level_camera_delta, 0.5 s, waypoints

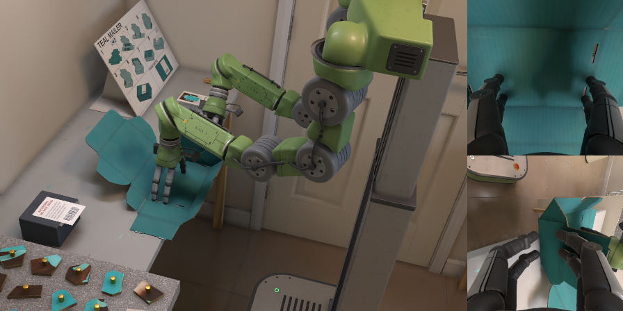R -7 1073 1460, -19 77 -61, -21 -64 -74, 26, tips 18 -18 147, 18 24 149, -18 30 150, -18 -18 147. L -111 1120 1313, -1 100 0, -27 0 -96, 126, tips 19 74 147, 18 -75 146, -18 -74 146, -18 73 147. Base. Camera 1135, 5 61 79, 100 -7 0

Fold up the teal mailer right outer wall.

R514468569512504490499t500498500i500496498m500490496r500498500 L503487496501501499500t500496502i500502501m500504502r500497501 B500500500
